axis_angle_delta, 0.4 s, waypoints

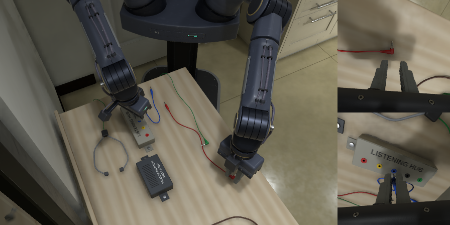R 567 -77 866, -17 9 -98, -46 -89 -1, 7. L 719 227 842, 15 -3 -99, 62 78 7, 20. Camera 1097 97 1667, -57 -8 -82, -14 99 0

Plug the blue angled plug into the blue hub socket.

right position: 0.1 0.0 -0.8; gripper: 0.0
left position: 0.0 0.0 0.0
